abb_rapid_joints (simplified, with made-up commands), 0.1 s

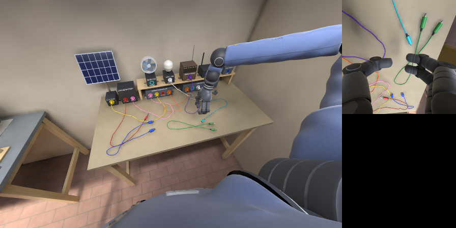R joints 114 60 -127 119 -65 11 -30, 619 -364 944, -7 15 -99, -99 7 8, 29, tips 0 -27 158, 15 25 160, -15 25 160. Torso joints 734. Base. Head -15 49. Camera 131 -28 1546, 63 -16 -76, -26 -97 0
MoveAbsJ [114.0,60.1,-127.1,118.7,-65.3,10.6,-29.8], v10, fine, tool0;
g_MoveTo 29.4;
Set_thumb [0.0,-26.7,158.4];
Set_index [15.2,25.2,160.4];
Set_middle [-15.2,25.2,160.4];
Set_torso [733.9];
Set_base [0.0,0.0,0.0];
Set_head [-14.9,49.0];

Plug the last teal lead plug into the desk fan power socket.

MoveAbsJ [111.8,61.2,-126.3,117.7,-68.0,11.5,-50.4], v200, fine, tool0;
Set_thumb [0.0,-26.6,158.5];
Set_index [15.2,25.0,160.4];
Set_middle [-15.2,25.1,160.4];
Set_base [-0.1,0.0,0.0];
